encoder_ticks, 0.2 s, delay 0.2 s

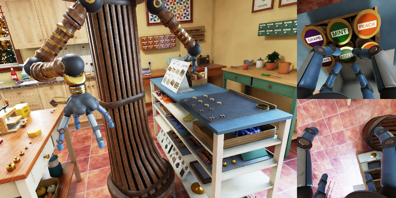R joints -62 -48 69 122 45 -98 -81, 376 -506 155, 0 0 -100, 0 100 0, 195, tips 0 -110 179, 109 0 179, 0 109 179, -109 0 179. L joints 57 41 74 88 -39 -99 50, -47 838 139, 1 1 -100, 100 5 1, 50, tips 0 35 179, 35 0 179, 0 -35 179, -35 0 179. Torso joints 642. Base. Camera 1030 -733 505, -71 62 -33, 68 73 -9
1340,1497,2836,3442,2560,936,1131,195,0,-110,179,109,0,179,0,109,179,-109,0,179,2694,2514,2887,3048,1604,922,2617,50,0,35,179,35,0,179,0,-35,179,-35,0,179,642,0,0,2048

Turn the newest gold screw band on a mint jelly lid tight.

1340,1497,2836,3441,2560,936,1131,195,0,-110,179,109,0,179,0,109,179,-109,0,179,2688,2534,2912,3045,1573,934,2750,51,0,35,179,35,0,178,0,-35,180,-36,0,180,642,0,0,2048
